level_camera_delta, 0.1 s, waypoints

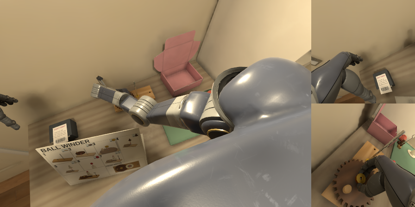R -215 733 431, -11 99 7, 87 6 49, 21, tips 13 28 124, 24 64 125, 6 63 125, -10 41 57, -22 41 52. L -500 406 177, 0 100 0, 55 0 -84, 96, tips 15 12 123, 21 -106 124, 4 -106 125, -13 -107 122, -28 -104 102. Base. Head -33 62. Camera 796, 0 88 47, 100 0 0

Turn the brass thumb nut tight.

R498500500500497500486t501503500i500498500m500499500r500500500l501499501 L500500501500500500500 B500500500 E503499
